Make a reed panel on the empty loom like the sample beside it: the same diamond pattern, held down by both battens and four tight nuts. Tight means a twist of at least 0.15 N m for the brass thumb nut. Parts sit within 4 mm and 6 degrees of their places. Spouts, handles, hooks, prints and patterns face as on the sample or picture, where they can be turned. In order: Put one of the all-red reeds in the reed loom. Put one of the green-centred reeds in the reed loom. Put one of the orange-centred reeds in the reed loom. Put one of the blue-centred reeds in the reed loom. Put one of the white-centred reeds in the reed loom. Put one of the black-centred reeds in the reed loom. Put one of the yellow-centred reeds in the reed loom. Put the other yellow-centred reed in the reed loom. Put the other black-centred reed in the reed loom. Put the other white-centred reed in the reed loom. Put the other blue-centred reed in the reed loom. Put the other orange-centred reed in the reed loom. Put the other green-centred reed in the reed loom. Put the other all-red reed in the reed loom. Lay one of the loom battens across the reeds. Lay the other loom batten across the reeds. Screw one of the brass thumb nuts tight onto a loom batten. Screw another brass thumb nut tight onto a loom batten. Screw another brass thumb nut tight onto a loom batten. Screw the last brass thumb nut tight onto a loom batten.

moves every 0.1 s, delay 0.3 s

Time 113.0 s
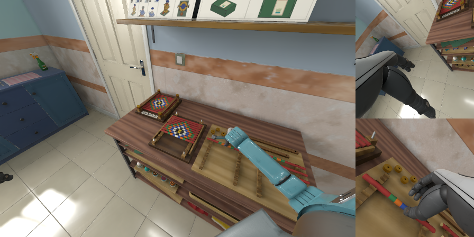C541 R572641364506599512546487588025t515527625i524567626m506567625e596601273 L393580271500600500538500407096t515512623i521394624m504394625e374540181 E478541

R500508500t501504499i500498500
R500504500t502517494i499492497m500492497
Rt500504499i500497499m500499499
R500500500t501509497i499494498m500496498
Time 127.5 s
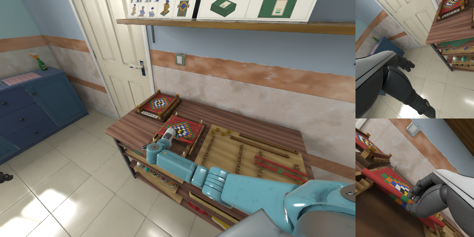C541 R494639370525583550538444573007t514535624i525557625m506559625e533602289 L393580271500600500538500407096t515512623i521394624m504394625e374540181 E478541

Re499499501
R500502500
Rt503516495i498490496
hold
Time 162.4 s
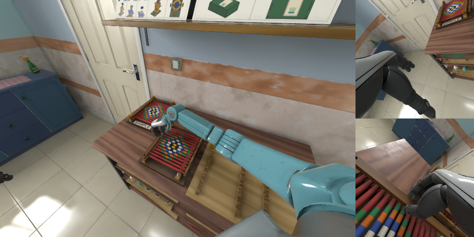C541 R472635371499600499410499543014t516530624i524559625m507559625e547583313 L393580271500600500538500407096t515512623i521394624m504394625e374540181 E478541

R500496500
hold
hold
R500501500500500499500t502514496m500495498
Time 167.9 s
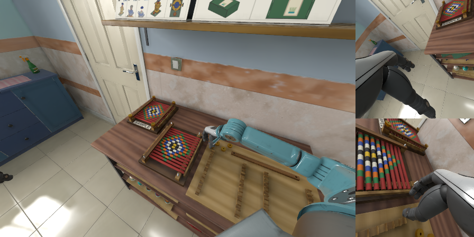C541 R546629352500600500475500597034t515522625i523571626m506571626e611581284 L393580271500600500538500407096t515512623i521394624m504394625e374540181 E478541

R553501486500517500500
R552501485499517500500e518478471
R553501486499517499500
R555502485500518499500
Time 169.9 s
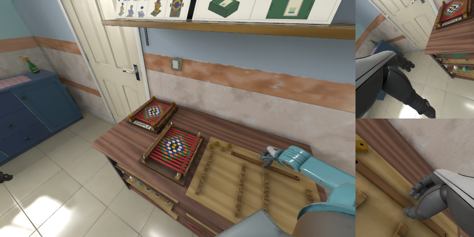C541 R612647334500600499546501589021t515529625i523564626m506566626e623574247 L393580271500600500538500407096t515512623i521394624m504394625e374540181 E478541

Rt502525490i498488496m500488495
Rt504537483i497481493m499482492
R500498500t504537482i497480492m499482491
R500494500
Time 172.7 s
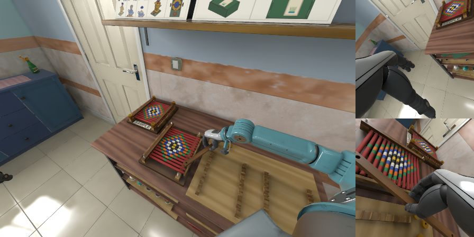C541 R536628346500600499435501576013t516534624i523562625m506561624e613575288 L393580271500600500538500407096t515512623i521394624m504394625e374540181 E478541

R472501504500481501500
R474502504500483501500
R479506503501489500500
R484510502501495500500
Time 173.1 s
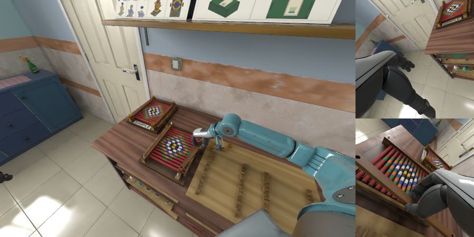C541 R524628347500600499416501554013t516534624i523562625m506561624e604580295 L393580271500600500538500407096t515512623i521394624m504394625e374540181 E478541

R492508501
R497503501
hold
hold
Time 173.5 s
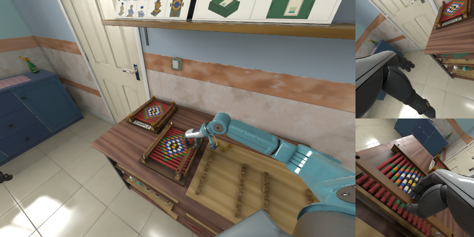C541 R517631348500600500411500545013t515534624i523562625m506561624e598584298 L393580271500600500538500407096t515512623i521394624m504394625e374540181 E478541

hold
R500501499499500500500
R501503499
R501505499499500501500
R500506499499499501500
R500505499
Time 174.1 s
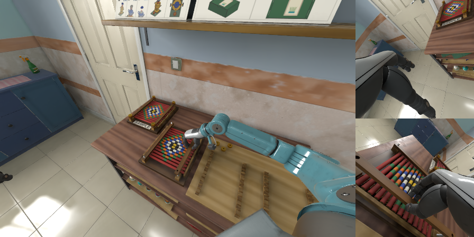C541 R517632348500600499411500545013t515534624i523562625m506561624e597584298 L393580271500600500538500407096t515512623i521394624m504394625e374540181 E478541

R500505499499500500500
R500505499
R500505500
R500505500
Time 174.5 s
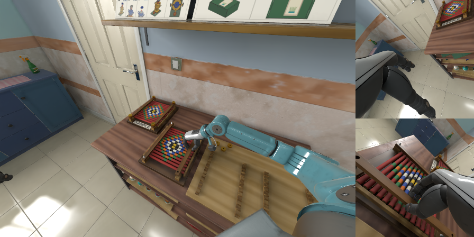C541 R517634348499600498411500545013t515534624i523562625m506561624e597585297 L393580271500600500538500407096t515512623i521394624m504394625e374540181 E478541

R500506500
R500505500
R500505500
R500505500
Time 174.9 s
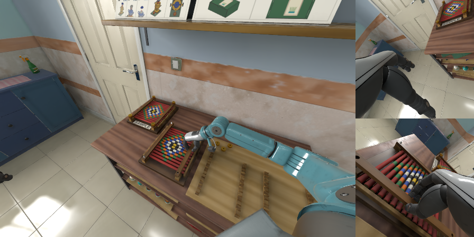C541 R517637348499600497411500545013t515534624i523562625m506561624e597585297 L393580271500600500538500407096t515512623i521394624m504394625e374540181 E478541

R500505500
R500505500
R500505500
hold
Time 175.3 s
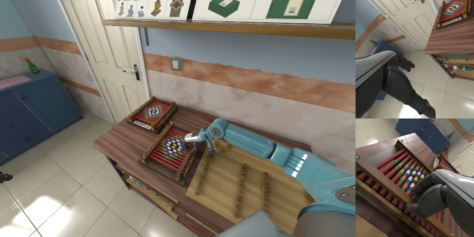C541 R517639348499600497411500545013t515534624i523562625m506561624e596586296 L393580271500600500538500407096t515512623i521394624m504394625e374540181 E478541

R500501500
hold
hold
Rt501516495i499492498m500492497
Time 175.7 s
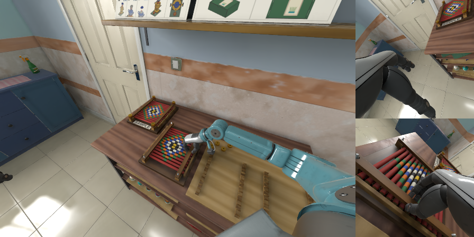C541 R517640348499600497411500545013t515534624i523562625m506561624e596587296 L393580271500600500538500407096t515512623i521394624m504394625e374540181 E478541

Rt500503500i500499500m500499500
Rt500499500i500501500m500501500
Rt500499500i500502500m500501500
Rt500499499m500502499
Rt500498500i500502500m500502500
Rt500492500i500507500m500508500
Rt500488500i500511500m500512501
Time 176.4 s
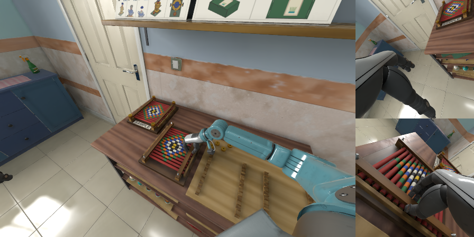C541 R517640348499600497411500545018t515531624i523564625m506564625e596587296 L393580271500600500538500407096t515512623i521394624m504394625e374540181 E478541

Rm500509500
Ri501505500m500505500
Ri501502500
hold
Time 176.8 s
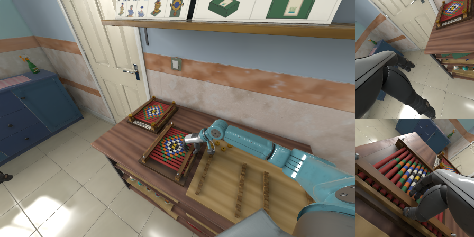C541 R517640348499600497411500545038t515521624i523573625m506574625e596587296 L393580271500600500538500407096t515512623i521394624m504394625e374540181 E478541

R500497500
R500488500
R506479501500504500500
R519474504500516500500
R534477506501527499500
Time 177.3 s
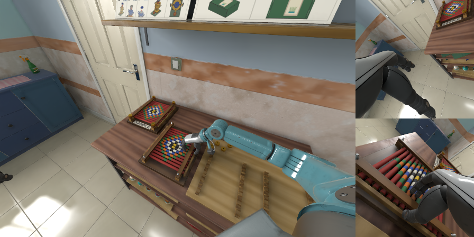C541 R517639348499600497411500545041t515519624i524575625m506575625e597586297 L393580271500600500538500407096t515512623i521394624m504394625e374540181 E478541

R545487508501533499500
R551497510501535500500
R553502511500536500500
R553502511500536499500
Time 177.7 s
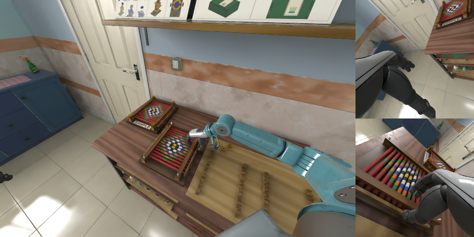C541 R527630350499600499426500567042t515519624i524575625m506575625e606580292 L393580271500600500538500407096t515512623i521394624m504394625e374540181 E478541

R554502511500536499500
R551507510500534499500
R546517509500529499500
R535524507500520499500
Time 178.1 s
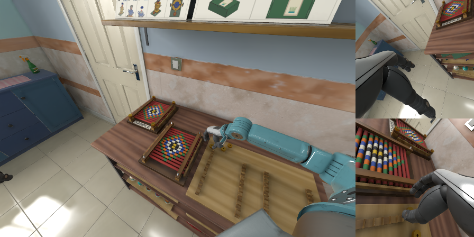C541 R549630354499600499468500595042t515519624i524575625m506575625e614576284 L393580271500600500538500407096t515512623i521394624m504394625e374540181 E478541

R520525504500510499500
R507520501
R501512499
hold
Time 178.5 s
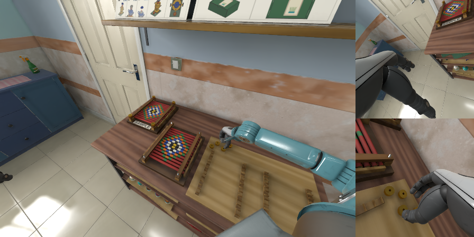C541 R566637358500600500504500600042t515519624i524575625m506575625e615579280 L393580271500600500538500407096t515512623i521394624m504394625e374540181 E478541

hold
R499500500
Rt500501500i500498500m500499500
R500507500t500507500i500493500m500493500
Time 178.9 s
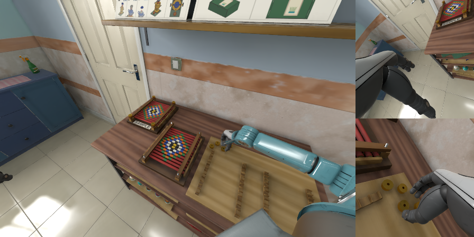C541 R567641358500600500505500600042t515519624i524575625m506575625e614580280 L393580271500600500538500407096t515512623i521394624m504394625e374540181 E478541

R500516500t500511500i500489500m500489500
R500519500500501500500t500508499i499497499m500497499
R500516500t500499500i500499500m500500501
R500510500t500501500i500497500m500497500
R500505500t500504500i500497500m500497500
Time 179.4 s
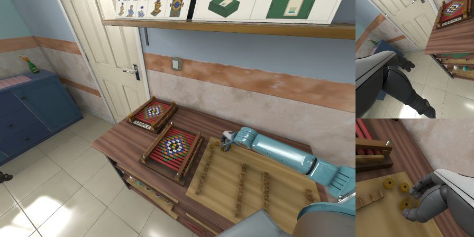C541 R567645358500600500505500600026t515526624i524567626m506568625e612583279 L393580271500600500538500407096t515512623i521394624m504394625e374540181 E478541

Rt501507499i499497499m500497499
R500500500t501509499i499496499m500497499
Rt501508498i499495499m500496499
R500499500t500508498i500494499m500495499
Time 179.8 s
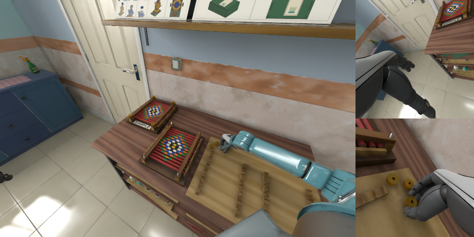C541 R567649358500600500505500600023t515527624i524566625m506566625e611585279 L393580271500600500538500407096t515512623i521394624m504394625e374540181 E478541

R500498500t500510497i500493498m500494498
R500495500t501511497i499493498m500494498
R500488500t501512497i499493498m500494498
R500481500t501514496i499493498m500493497
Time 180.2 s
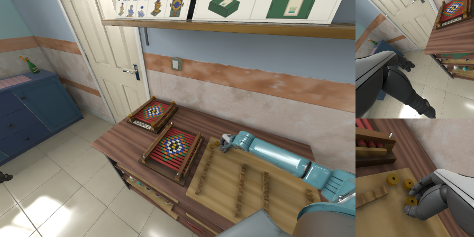C541 R567649358500600500505500600021t515529624i524566625m506566625e611584279 L393580271500600500538500407096t515512623i521394624m504394625e374540181 E478541

R497468502500499500500t501515496i499492498
R492457506500497500500t501516495m499492497
R479460514500496500500t501517495i498491498
R465472523500495500500t501518494
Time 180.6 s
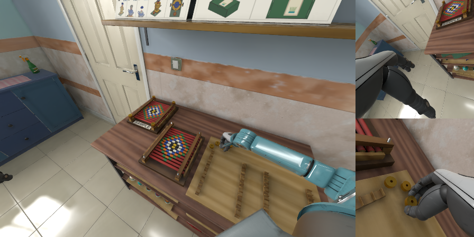C541 R567643358500600500505500600021t515529624i524565625m507565625e614581280 L393580271500600500538500407096t515512623i521394624m504394625e374540181 E478541

R456485530500494500500t502519494i498490497m500491497
R453493533500494500500
R452497532500494500500t502520493i499489496m500490496
R454499530500494500500t502521493
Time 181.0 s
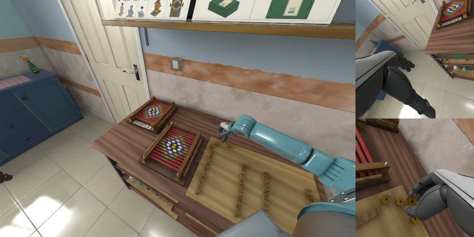C541 R556629365500600500499500600020t515530624i524565625m506565625e606583290 L393580271500600500538500407096t515512623i521394624m504394625e374540181 E478541

R464504523501495500500t502522493i499488497m500490496
R478508515i498489497
R490508506t502521493
Rt501518494i498491497m499492497
